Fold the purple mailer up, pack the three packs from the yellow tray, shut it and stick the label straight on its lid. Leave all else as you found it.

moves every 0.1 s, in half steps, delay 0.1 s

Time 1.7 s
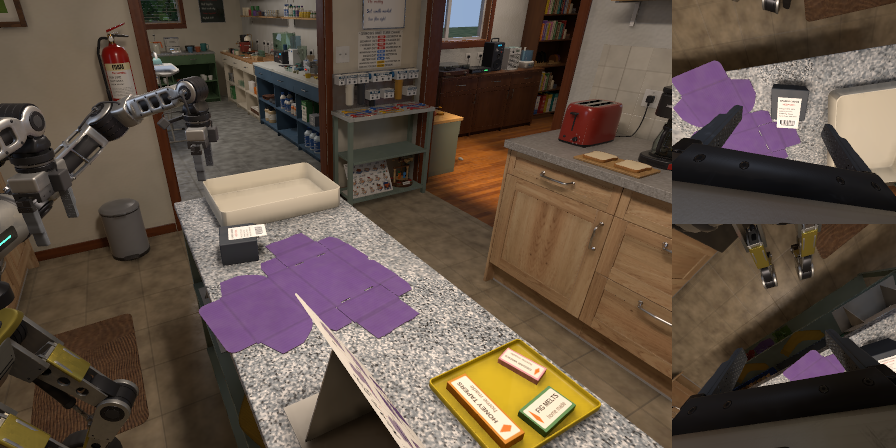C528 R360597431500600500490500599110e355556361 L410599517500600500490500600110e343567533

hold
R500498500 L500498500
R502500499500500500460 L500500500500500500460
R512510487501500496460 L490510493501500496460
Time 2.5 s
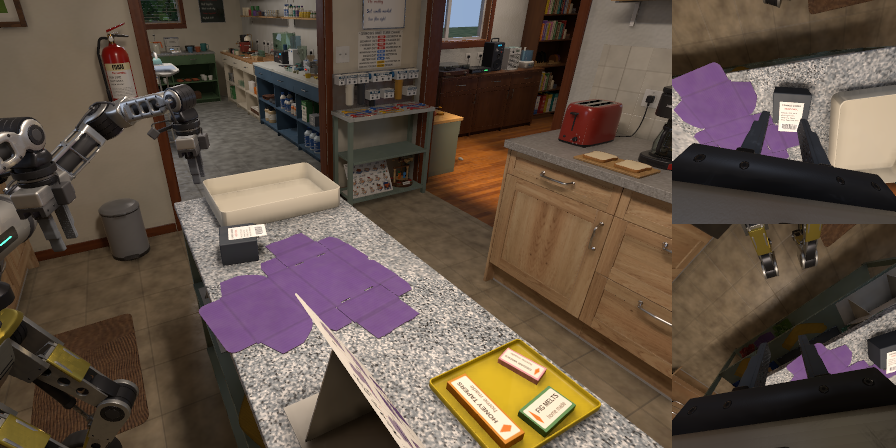C528 R369604422509600501490500599040e355562350 L403606513509600502490499599040e335568542

R558548433501500482500e487536436 L451544466500500484500
R558548435501500482500 L451546468500500484500
R558550435501500482500 L451546468500500484500
R558548435501500482500 L449544467500500484500
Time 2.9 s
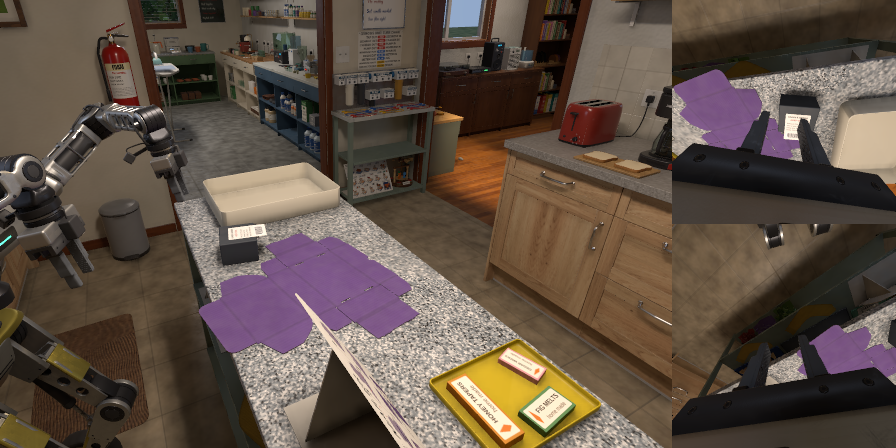C528 R382615407522597503490500599040e353572336 L392616505523597503490500599040e325572551

R556546435501500482500 L451542468500502484500e469510520
R547538445502500486500 L459536474502502486500
R535528458501500490500 L468528481501500490500
R520516479500500494500 L482516489
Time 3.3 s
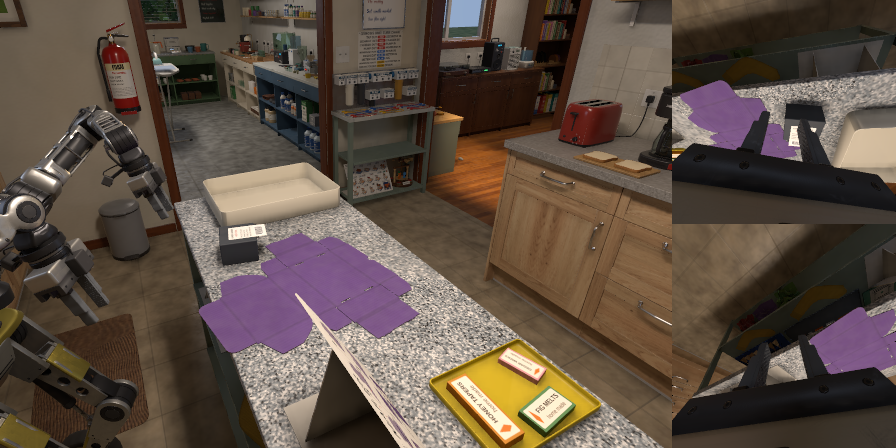C528 R392624395532595504489500599040e348582326 L383624499534594503490500600040e320574554

hold
R500500500
L500500500500500500500
L500500500
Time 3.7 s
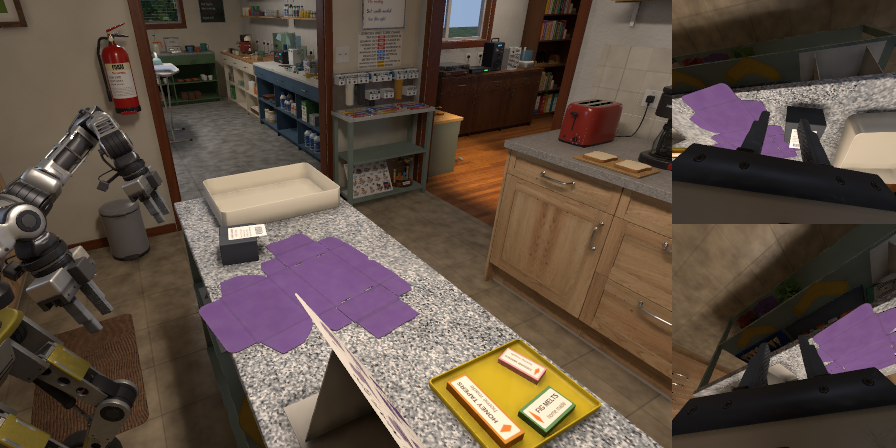C528 R393625394534594504489500599040e348583326 L382625499534594503490500599040e320574555

E499501
E489514
E473536
E460552
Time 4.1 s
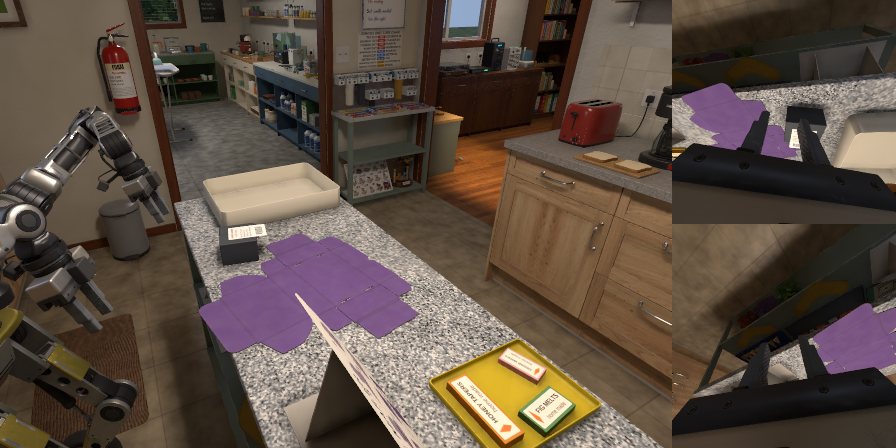C528 R393625394534594504490500599040e348583326 L382624499534594503490500599040e320574555

E462550
hold
hold
hold
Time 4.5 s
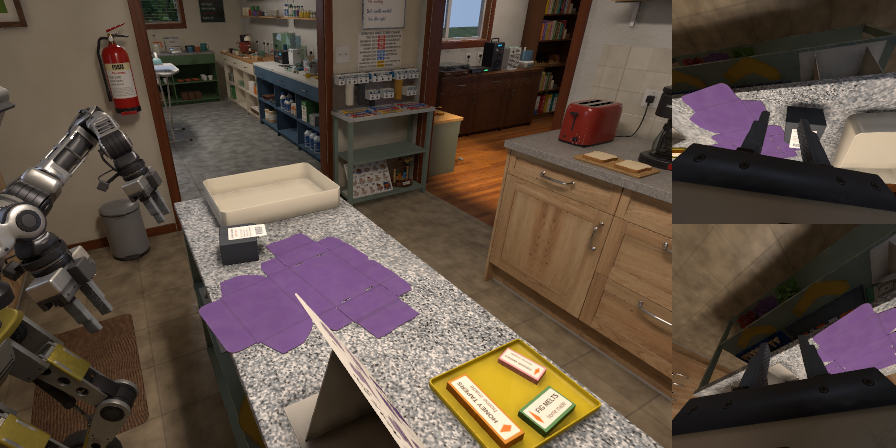C528 R393625394534594504490500599040e348583326 L382624499534594503490500599040e320574555

hold
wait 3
B500500501
B501500504
B502500510
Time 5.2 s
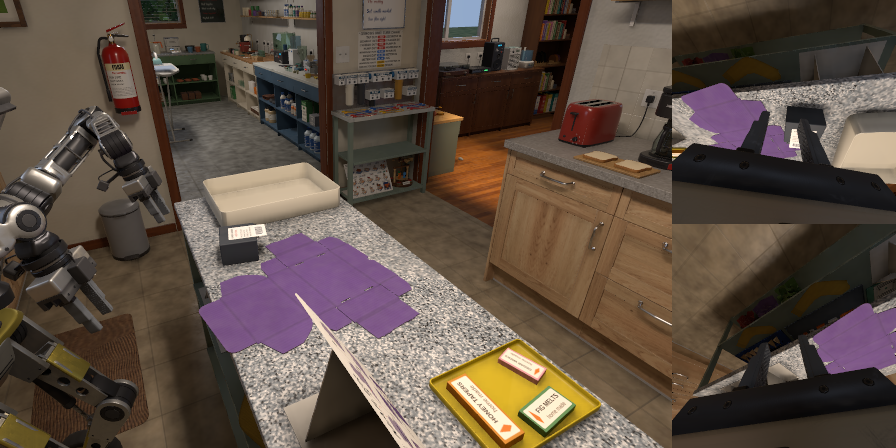C528 R393625395534594504489500599040e349583326 L382624499534594503489500599040e320574555

B502500516
B503500521
R500500500 L498500502 B504500526
B505500531
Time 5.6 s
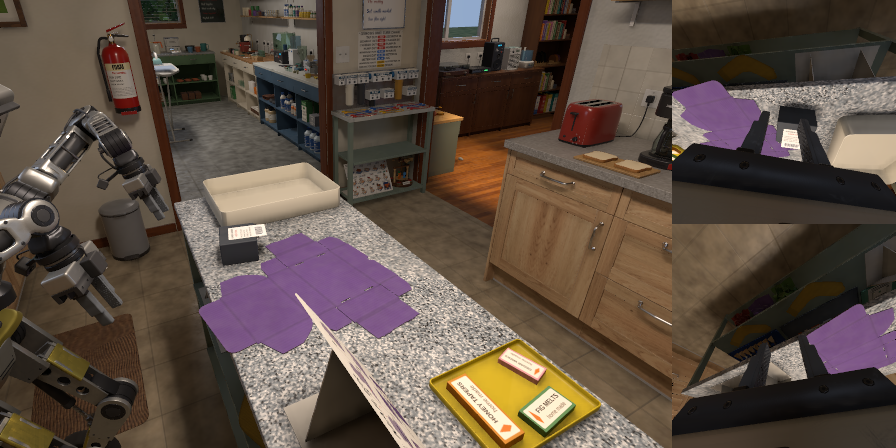C528 R397625401533594506483500599040e357583330 L379624505534594505483500599040e314574557

B506500537
B506500542
B507501546
R499500502 B508501550
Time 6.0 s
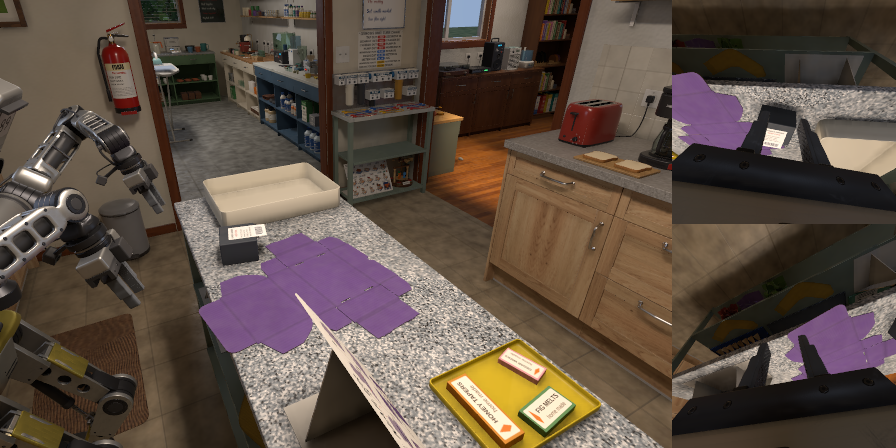C528 R403625416532594510471500596040e373583340 L372624516533594510471500596040e301574559

B509500555
B509500559
B509501563
L499500502 B510501567
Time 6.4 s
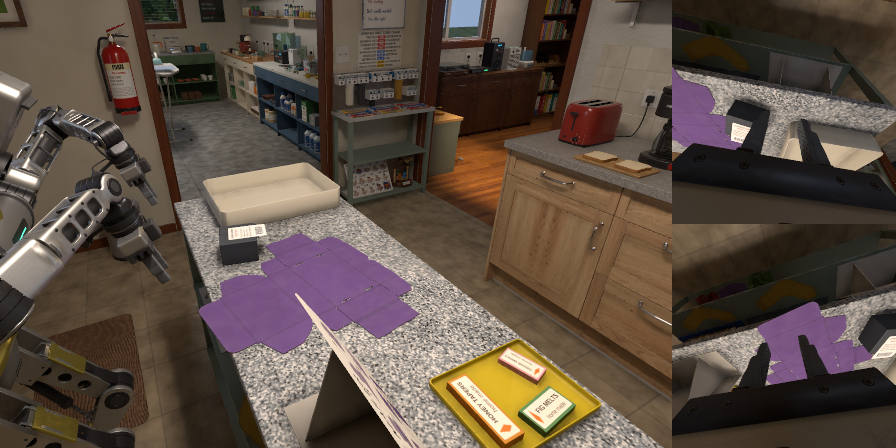C528 R409625437530594516454500589040e393583357 L361624530531594515454500589040e283574560

B511501570
R502500501 B511500572
B511501575
B512501578
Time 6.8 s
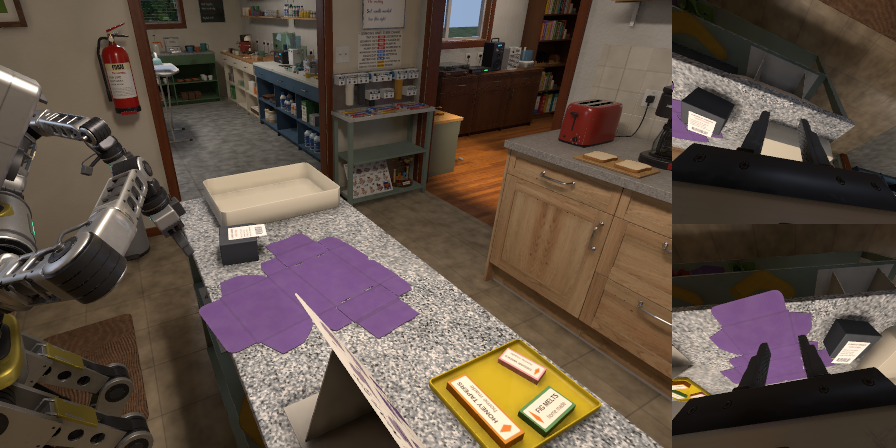C528 R411625464526594522436500576040e413582383 L343624545526594522436500577040e260574556

B512501580
B512501581
B513501583
B513501584
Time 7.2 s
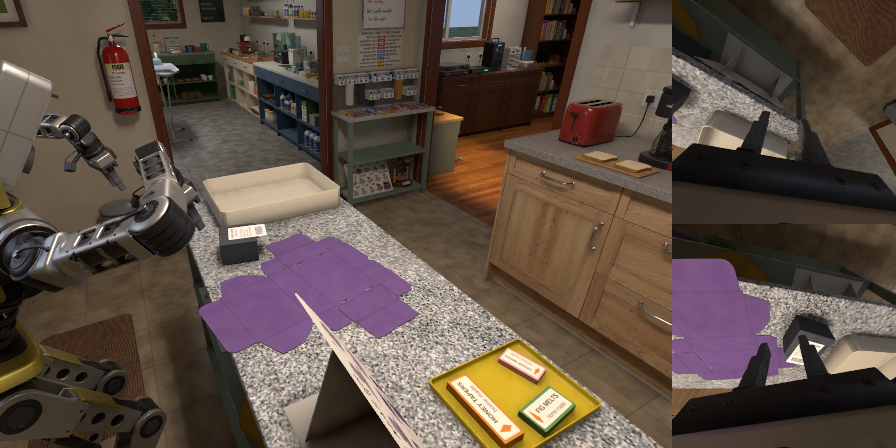C528 R405625495519594528419500558040e427582416 L320624556520594528419500558040e237574546

B513501585
B513501585
B513501584
B513501584
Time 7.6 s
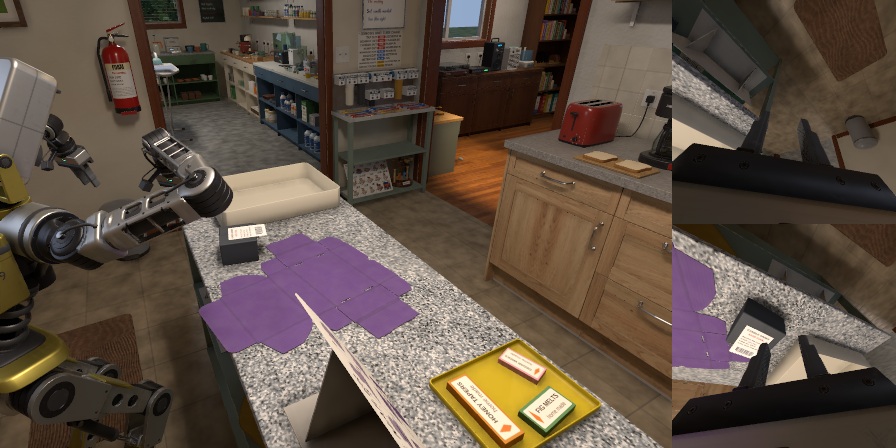C528 R392625524512594532406500535040e434582454 L294624561512594532406500535040e216574530

B513501583
B512501582
B512501581
B512501579
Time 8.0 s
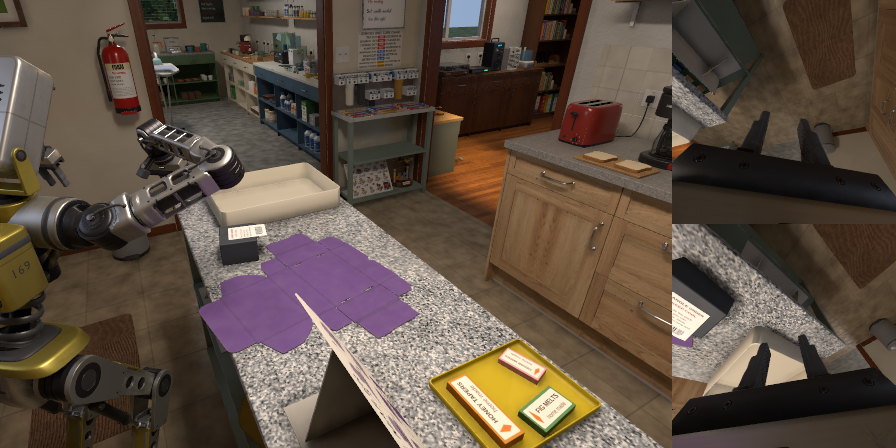C528 R375625545504594533401500513040e432582482 L271625559505594534401500514040e204574515

B512501576
B511500574
B511500571
B510501568
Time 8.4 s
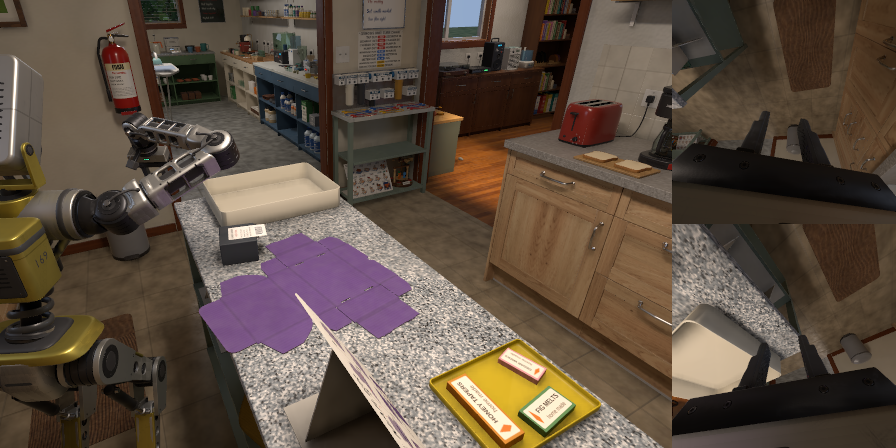C528 R353625563497594533401500490040e423582515 L248625553497594534400500490040e193574493

B510501565
B509501561
B509500557
B508500553
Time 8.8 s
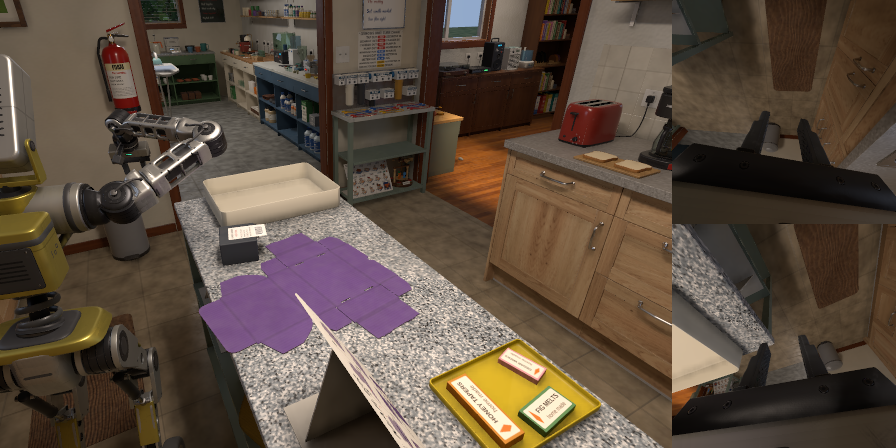C528 R328625575489594532405500469040e405582546 L229624542490594533405500469040e187574469

B507500548
B507500543
R503500499 B506500539
B505500534
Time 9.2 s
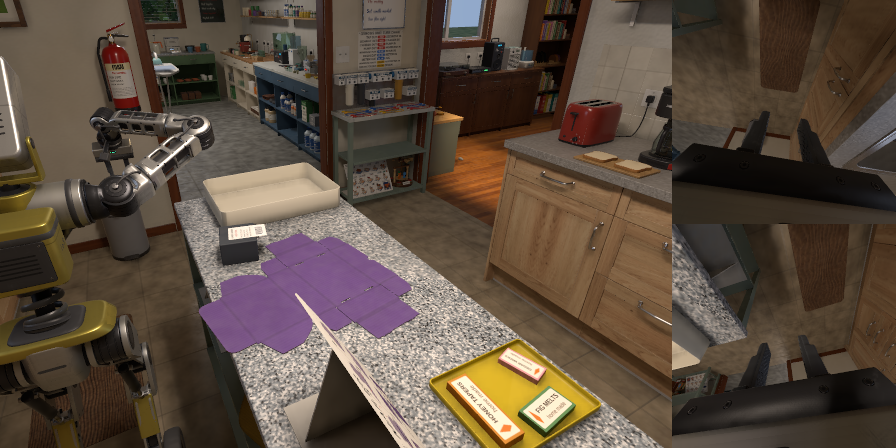C528 R312625579485594530410500456040e392583561 L218625533485594531410500456040e187574455

B504501529
L502500501 B504500523
B503500518
R502500501 B502500513
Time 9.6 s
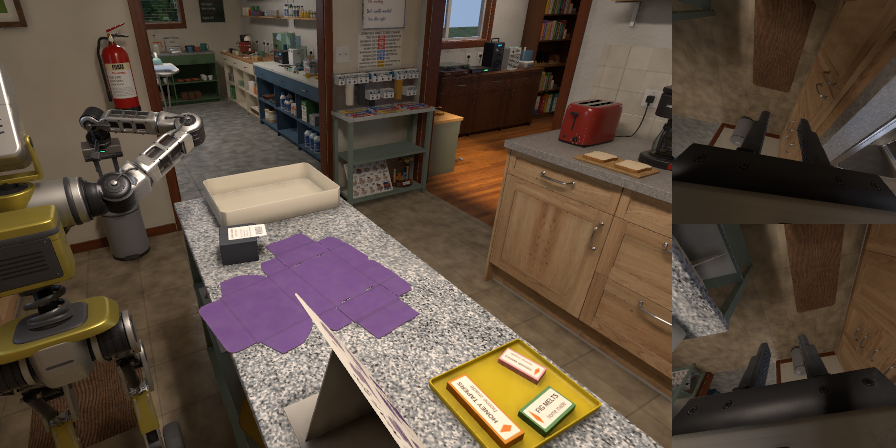C528 R303625580483594529414500449040e384583568 L213625528483594530414500450040e188574448

B501500507
hold
hold
hold
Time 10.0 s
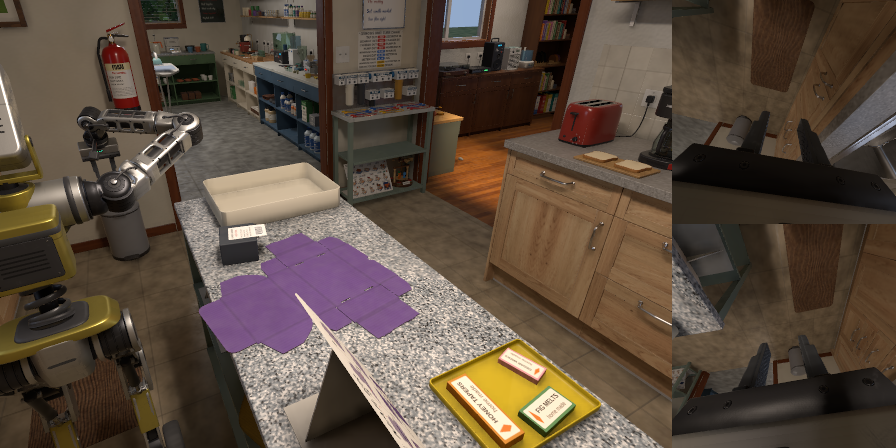C528 R302625581482594529414500448040e383583569 L212625527483594529414500449040e188574447

hold
B502500500
B509500501
B521500502
B534500503
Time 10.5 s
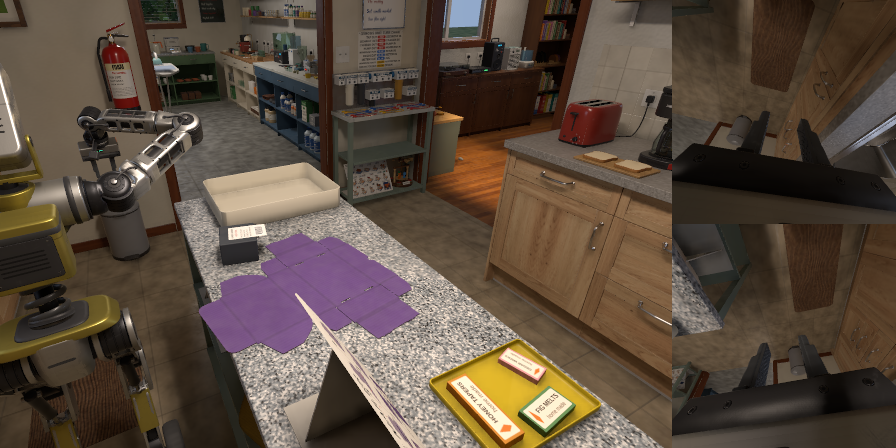C528 R301624582482594529415500448040e381583573 L211624528482594530414500449040e186574450

B545500503
B554500504
B559500504
B562500504
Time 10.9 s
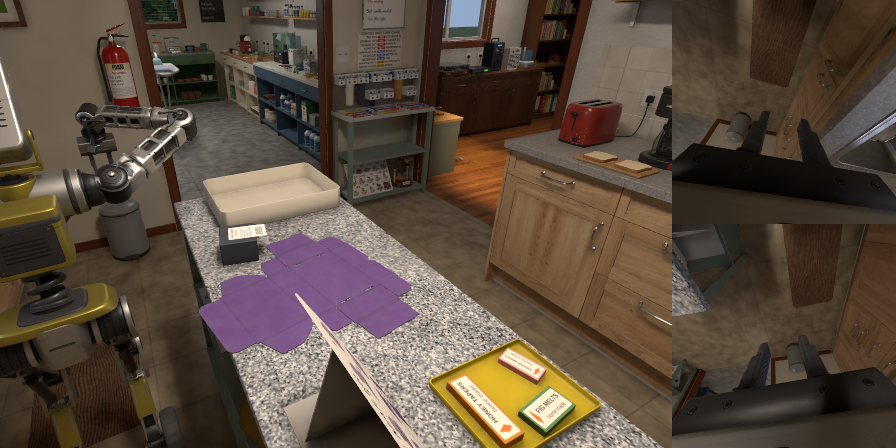C528 R289625600482594529415500447040e368583593 L199624545482594529415500448040e174574468

B563501505
B561501505
B556500504
B548500503
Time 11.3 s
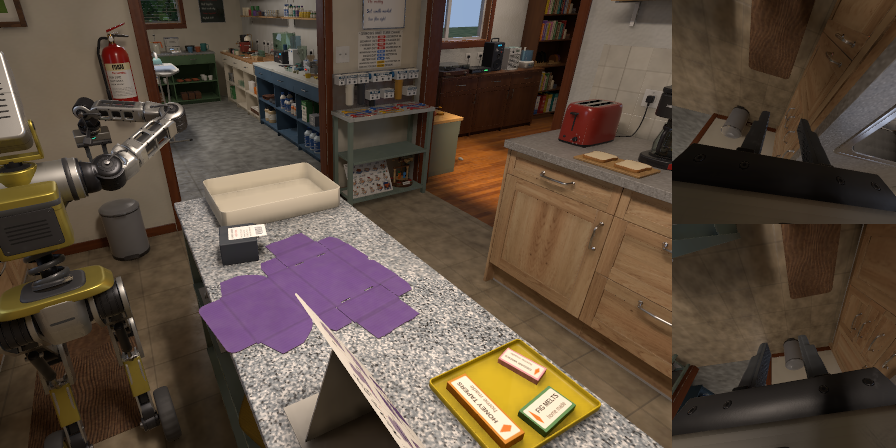C528 R272625624482594528416500446040e352583617 L184625567482594529416500446040e160574489

B539500503
B528500502
B516500501
B506500500
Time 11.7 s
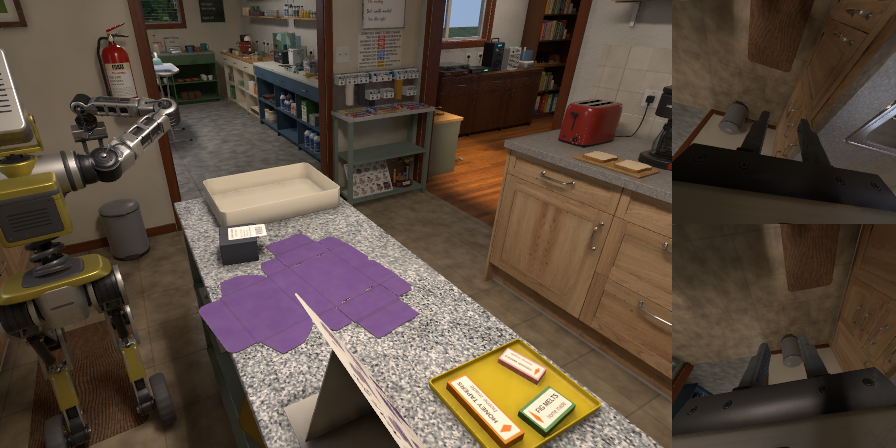C528 R263625637482594528416500445040e344583629 L175625580482594529416500446040e153574500

B503500497
B507500493
B513500489
B519500484
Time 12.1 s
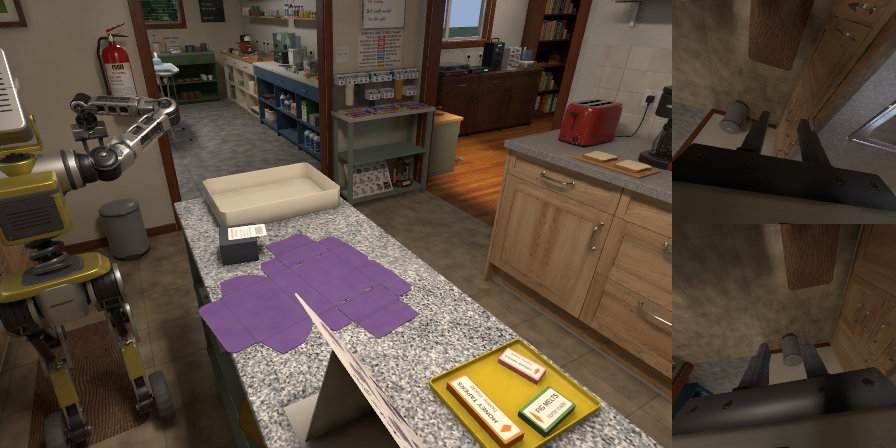C528 R263624639482594529415500447040e345583630 L175624583482594529415500447040e151574504

B524499480
B529499476
L501500503 B533499472
B537499469
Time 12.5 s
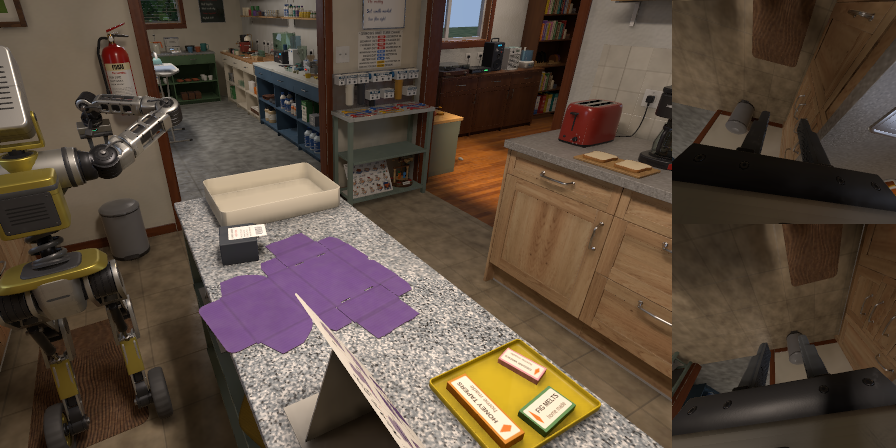C528 R265625649484594530412500452040e346583635 L173624599484594530412500453040e144574524

R502500501 B541499465
B545499461
B549498458
B552498455
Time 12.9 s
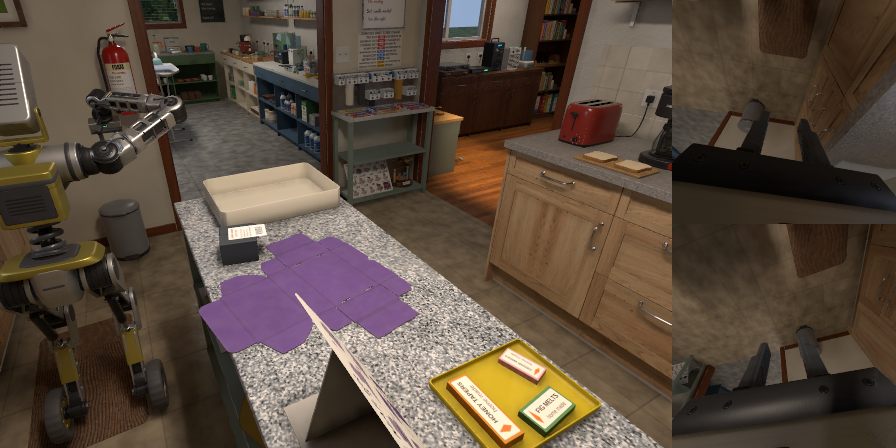C528 R270624665487594531407500462040e348583642 L172624626487594532407500463040e135574556

B555498452
B559497450
B562497447
B564497445
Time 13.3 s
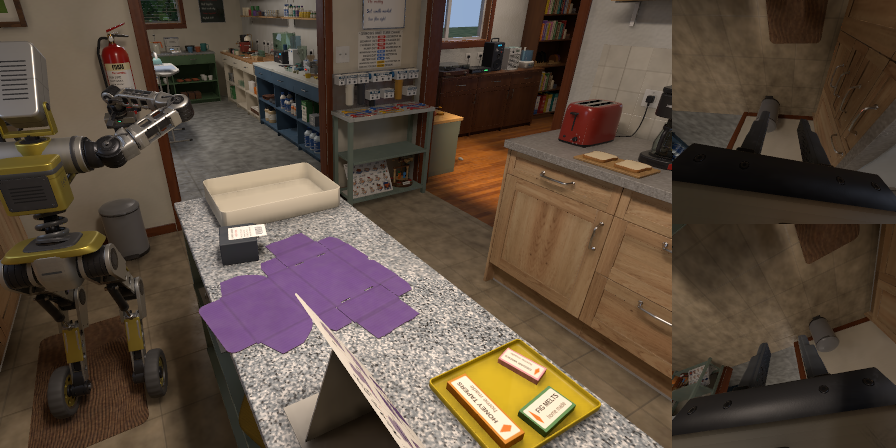C528 R278624686492594533403500477040e353583652 L176624662492594533403500477040e128574599

B566496443
L502500500 B569496441
R502502500 B571496439
B571496438
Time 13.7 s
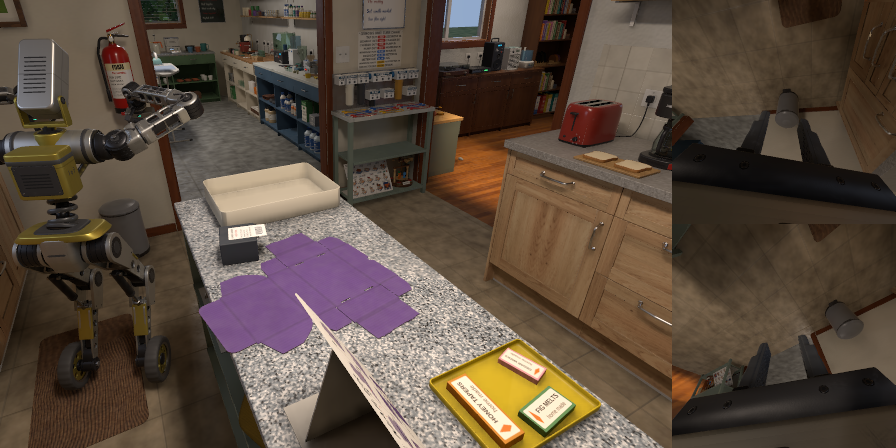C528 R293625709498594534400500494040e360583662 L188624703498594534400500495040e130574651

L500500500 B572496438
B573496437
B574496436
B574495436
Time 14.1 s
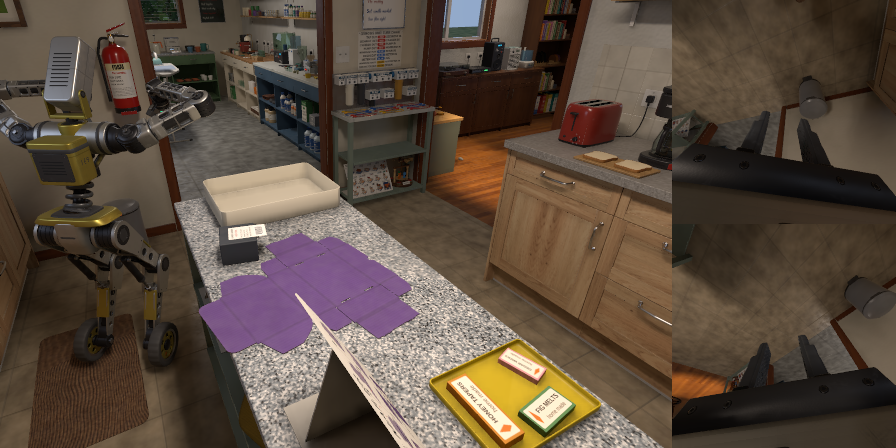C528 R313625730505594534401500514040e370583671 L209625745505594534401500514040e142574705

B573495437
B572496438
B572496438
B571496439
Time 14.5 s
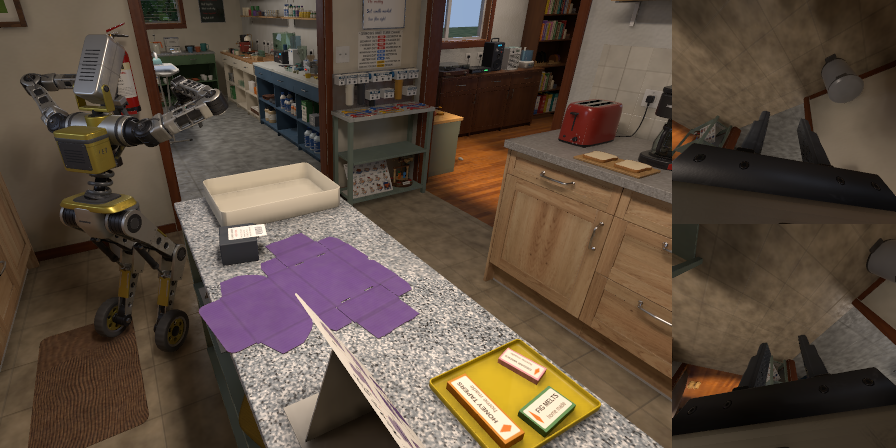C528 R336625747511594532405500533040e381583678 L238625782511594532406500533040e164574755

B569496441
B567497443
B565497444
B562497446
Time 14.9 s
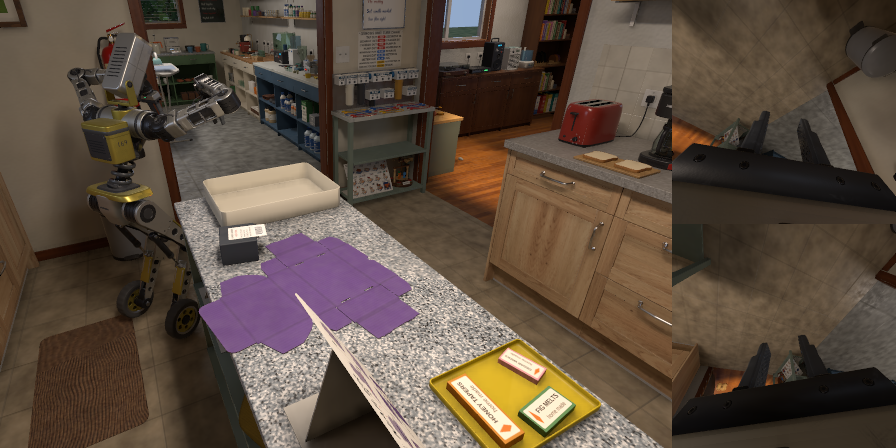C528 R361625758516594530413500549040e393583683 L270625811517594530413500550040e193574798

B559497448
B556497451
B553498454
B550498458
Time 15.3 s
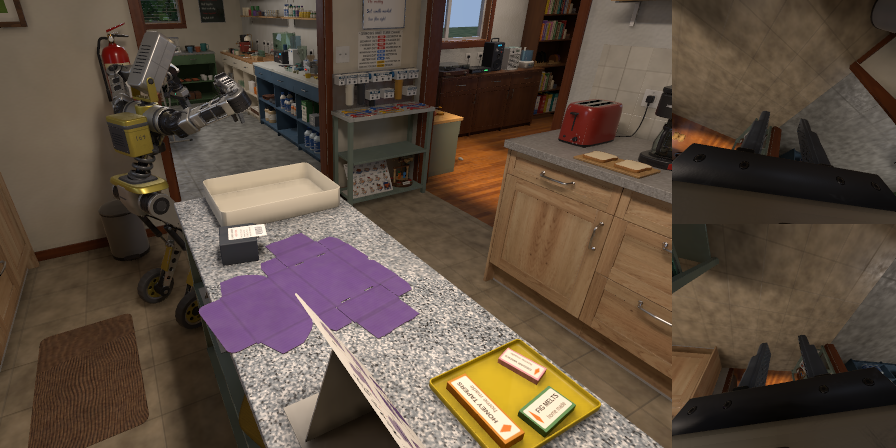C528 R384625764521594527422500562040e403583684 L302625830521594526422500563040e223574828

B546499461
B542499464
B538499467
B533499471
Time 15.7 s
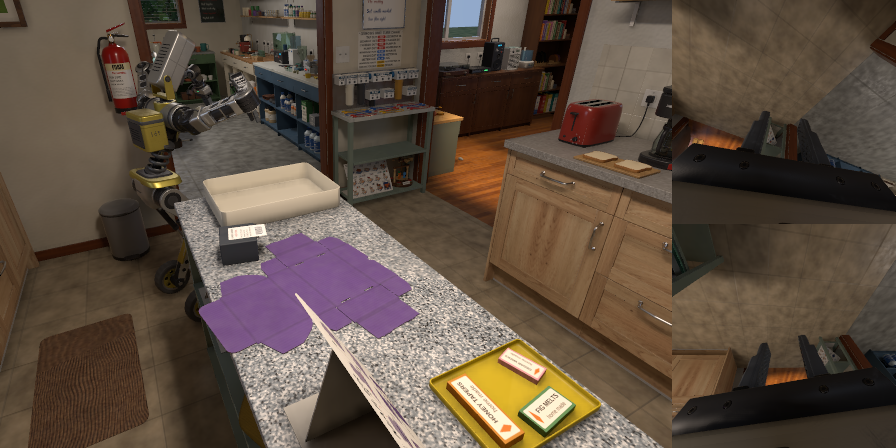C528 R402625767524594524430500571040e410583685 L328625842524594524430500571040e248574849

R500500500 B529499475
L497500500 B524500479
B519500483
R499498502 L497500500 B515500488
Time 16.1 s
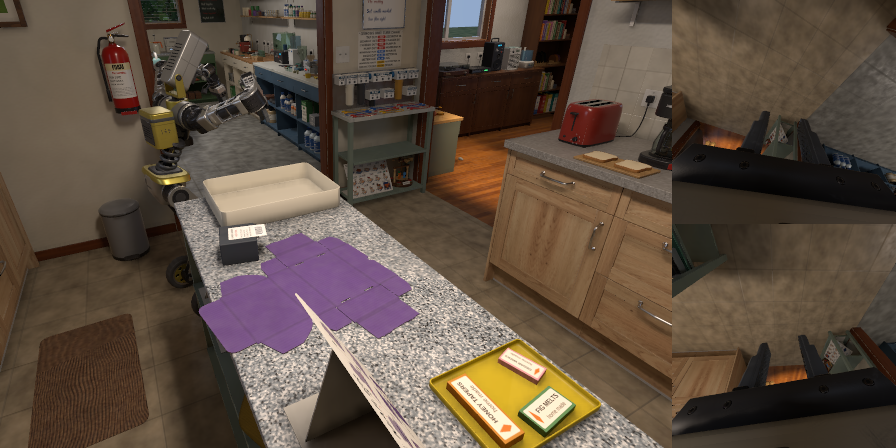C528 R413625767525594522435500576040e415583685 L345625847526594522435500576040e263574859

B510500492
B505500496
B502500498
L498498499 B503500497
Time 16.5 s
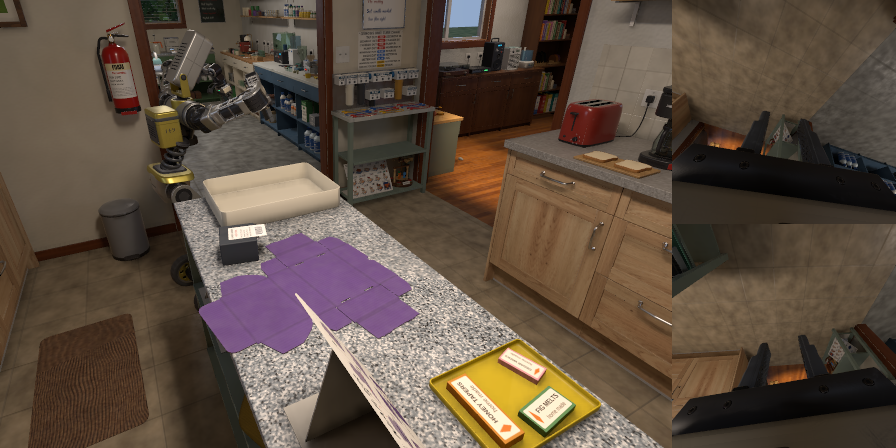C528 R416625767526594521437500577040e416583686 L350625849527594521437500578040e267574862

B507500494
B512500492
B515500489
B518500486
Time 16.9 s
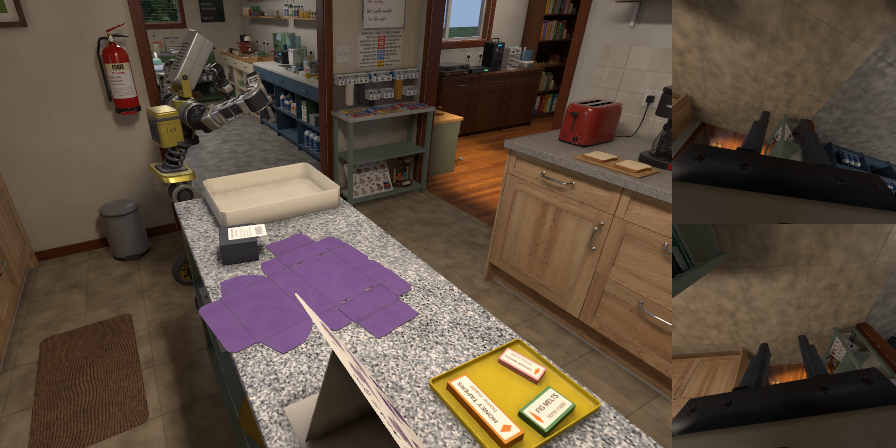C528 R419624767527594521438500579040e418583686 L354624850527594521438500579040e273574865

B522499483
B526499480
B529499478
B531500476
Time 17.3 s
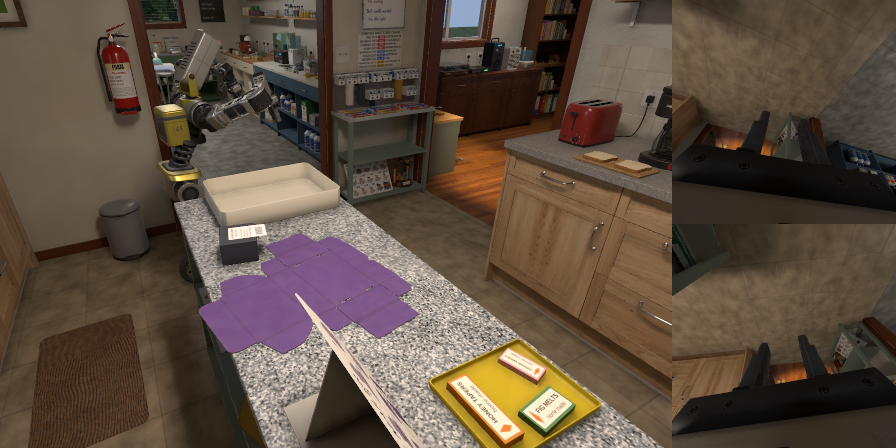C528 R428625767528594520443500582040e423583686 L368624854528594519443500582040e289574874

B535500473
B538499470
B541498468
R501502498 L503500499 B544498466
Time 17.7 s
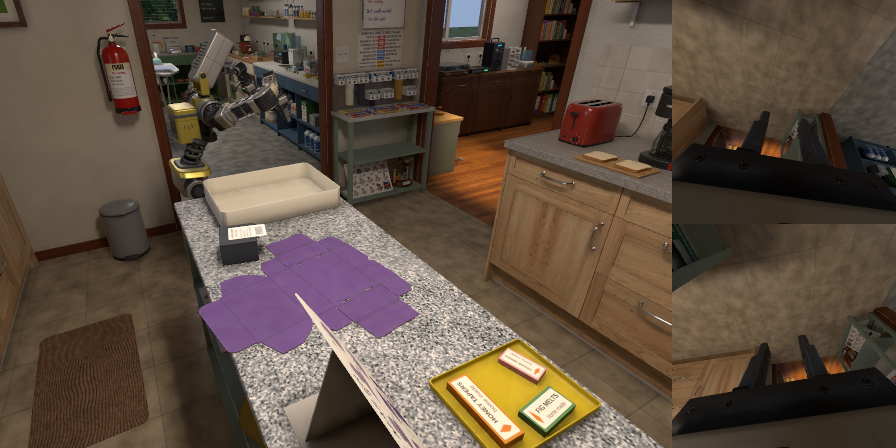C528 R442624766529594517450500587040e430583685 L390625858530594517450500587040e314574885

B547499463
B550499461
R500500500 B553498459
B555497458
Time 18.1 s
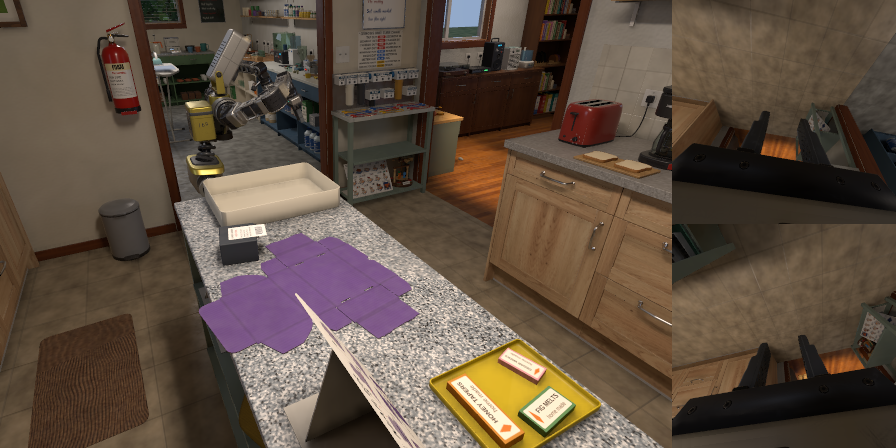C528 R461625763531594514460500592040e440583684 L419624860532594513461500592040e348574896

B557497456
B560498454
B562498452
B564497450
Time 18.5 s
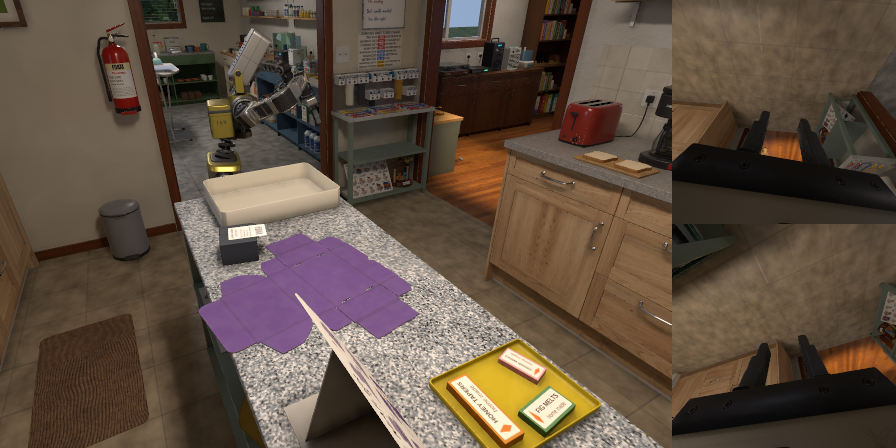C528 R483625756533594509473500596040e451583681 L455624858533594509474500596040e391574903

B566497449
L500500498 B567497448
B569496447
B570496445
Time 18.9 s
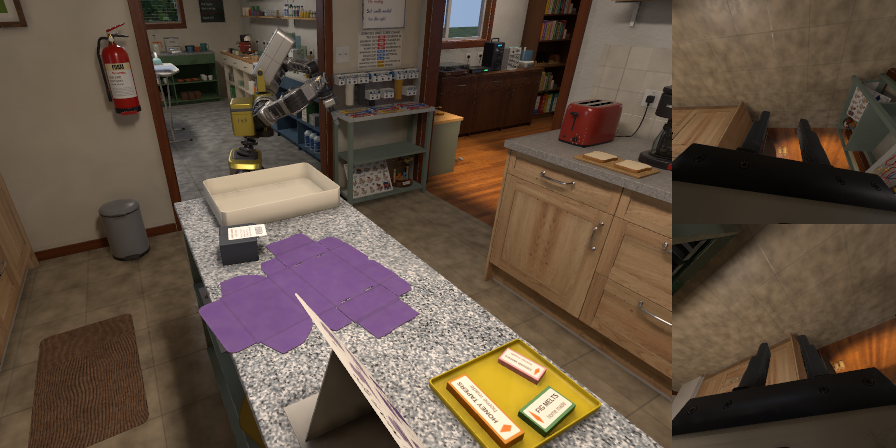C528 R506625745534594504489500599040e464583675 L495625850534594503489500599040e439574905

B571496444
B572497444
B574497443
B574496443
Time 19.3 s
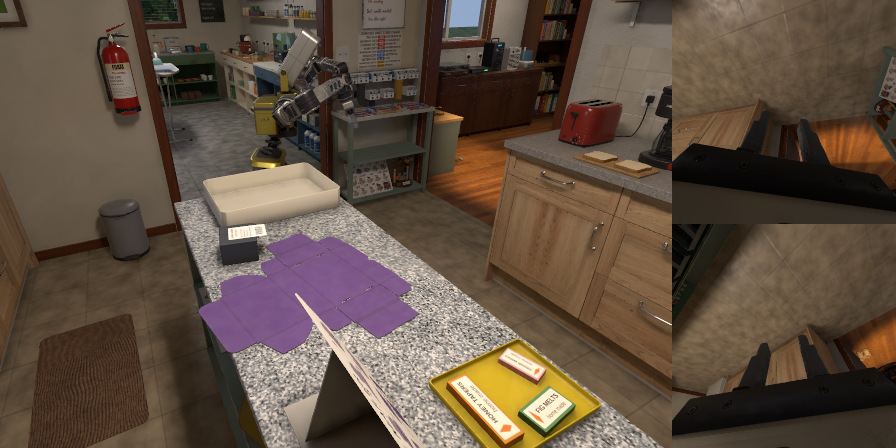C528 R529625729534594498506500600040e475583667 L536625834534594498507500600040e491574897

B575496442
B575496442
B575496442
B575496442
